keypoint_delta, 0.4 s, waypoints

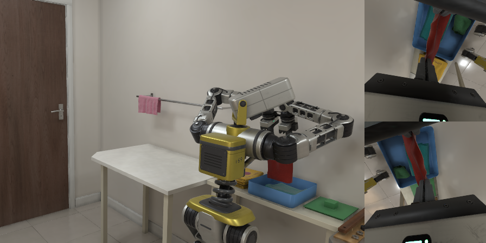R 567 348 1633, 23 94 24, 67 -33 66, 2. L 492 347 1710, 23 94 24, -66 33 -67, 4. Base. Camera 649, 1 16 99, 100 -4 0

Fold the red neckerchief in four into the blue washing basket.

R514521485476507476485511481 L519522488476505477486509482
